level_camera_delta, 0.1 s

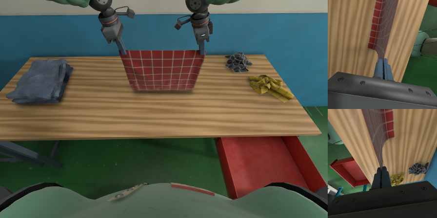R 173 364 575, 27 96 1, -2 -1 100, 2. L -182 363 574, 17 98 1, 1 0 -100, 2. Base. Head 0 54. Camera 1494, 0 82 57, 100 0 0

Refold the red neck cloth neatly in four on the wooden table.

R500520475500500500498 L499520475500500500498 B500500500 E500499
